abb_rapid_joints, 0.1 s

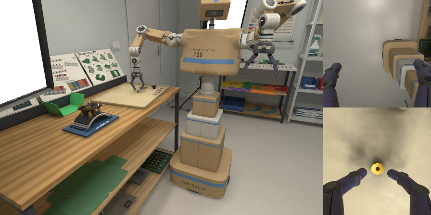R joints 29 108 -67 117 -49 -2 -6, 157 -555 41, -1 0 -100, -33 94 0, 36, tips 0 -27 146, 0 26 147. L joints 143 35 -134 100 -74 38 -126, 389 332 285, 0 0 -100, 0 -100 0, 126, tips 0 75 146, 0 -74 147. Torso joints 504. Base. Camera 1436 296 485, -83 -41 -38, -43 90 -2
T_ROB_R: MoveAbsJ [28.5,107.6,-66.7,117.4,-49.4,-2.3,-6.2], vmax, fine, tool0;
T_ROB_R: g_MoveTo 36.5;
T_ROB_R: Set_thumb [0.0,-26.7,146.1];
T_ROB_R: Set_index [0.0,26.3,146.6];
T_ROB_L: MoveAbsJ [142.8,35.0,-133.7,100.2,-74.1,38.0,-125.6], vmax, fine, tool0;
T_ROB_L: g_MoveTo 126.1;
T_ROB_L: Set_thumb [0.0,74.6,146.0];
T_ROB_L: Set_index [0.0,-74.0,146.6];
Set_torso [504.0];
Set_base [0.0,0.0,0.0];

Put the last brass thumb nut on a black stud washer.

T_ROB_R: MoveAbsJ [27.5,105.4,-68.9,115.9,-46.6,-4.3,-7.4], vmax, fine, tool0;
T_ROB_R: Set_index [0.0,26.4,146.5];
